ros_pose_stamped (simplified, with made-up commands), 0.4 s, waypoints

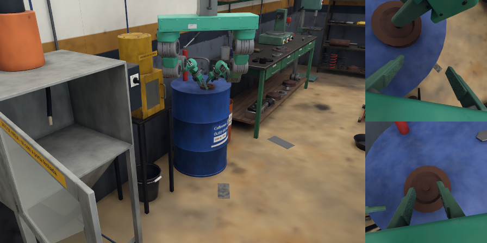R 709 -160 60, 60 30 -74, 45 -89 0, 50. L 585 -85 61, 18 -47 -86, -93 -36 0, 104. Base. Camera -1914 339 914, 90 -9 -43, -10 -99 -1
right_pose: {position: {x: 0.7089, y: -0.1602, z: 0.0602}, orientation: {x: -0.908, y: -0.214, z: -0.350, w: 0.083}}
right_gripper: {position: 0.0501}
left_pose: {position: {x: 0.5851, y: -0.0852, z: 0.0611}, orientation: {x: 0.795, y: -0.547, z: 0.214, w: 0.147}}
left_gripper: {position: 0.1040}
base: {forward: 0.0000, left: 0.0000, turn_left: 0.000}

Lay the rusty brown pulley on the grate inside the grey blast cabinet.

right_pose: {position: {x: 0.7082, y: -0.1567, z: 0.0281}, orientation: {x: -0.908, y: -0.214, z: -0.350, w: 0.083}}
left_pose: {position: {x: 0.5851, y: -0.0854, z: 0.0612}, orientation: {x: 0.795, y: -0.547, z: 0.215, w: 0.147}}
base: {forward: 0.0001, left: 0.0002, turn_left: 0.000}
